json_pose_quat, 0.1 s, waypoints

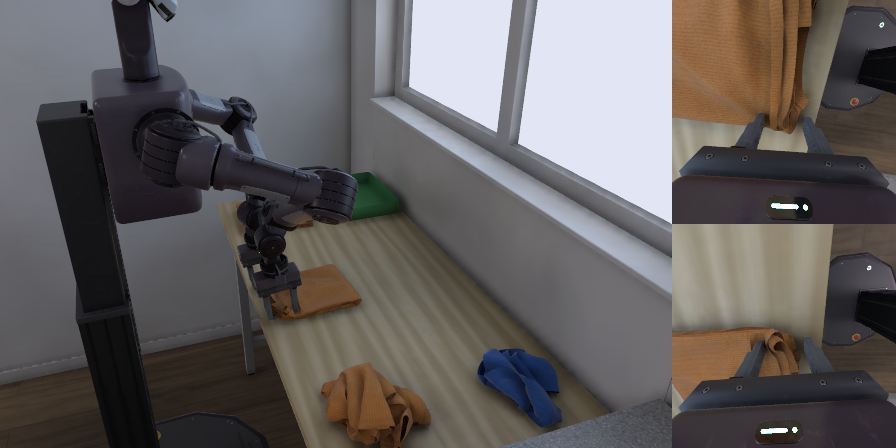R 302 -60 23, 10 0 -100, -100 0 -10, 56. L 299 94 23, 10 0 -100, -100 0 -10, 56. Base. Camera -5 -1254 892, 32 83 -45, 93 -36 -1
{"right": {"position": [0.302, -0.060, 0.023], "rotation": [0.033, -0.706, 0.706, -0.034], "gripper": 0.056}, "left": {"position": [0.299, 0.094, 0.023], "rotation": [0.034, -0.707, 0.706, -0.036], "gripper": 0.056}, "base": [0.000, 0.000, 0.000]}

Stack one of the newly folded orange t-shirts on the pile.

{"right": {"position": [0.302, -0.060, 0.018]}, "left": {"position": [0.299, 0.094, 0.017]}, "base": [0.001, 0.000, 0.000]}
